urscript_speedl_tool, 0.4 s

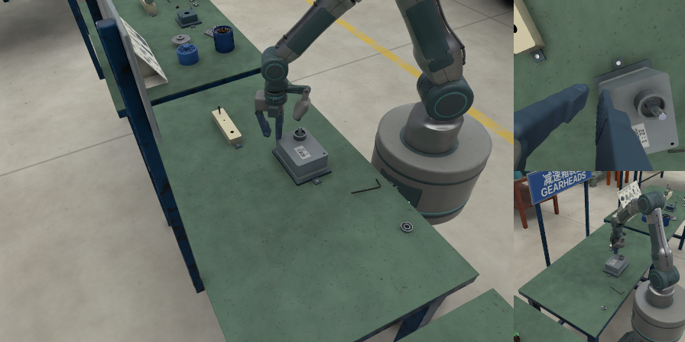R 9 810 949, -1 100 1, 98 1 -20, 17. Base. Camera 1717, -5 72 70, 100 6 0

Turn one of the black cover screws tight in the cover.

speedl(in_tool([0.011, 0.003, 0.001, 0.01, 0.01, 1.16]), a=5)
rq_move(206)
set_base([0.000, 0.000, 0.000])
